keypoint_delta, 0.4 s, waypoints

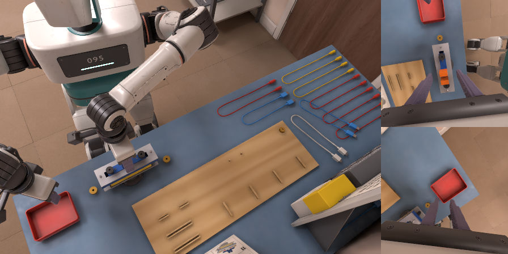R -328 790 173, 0 100 0, -97 0 25, 32. L -135 770 289, 0 100 0, -51 0 86, 72. Base. Camera 923, 7 89 45, 100 -8 0

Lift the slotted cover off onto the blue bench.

R500500500500501500500501500 L501555499503500495498500503 B500500500
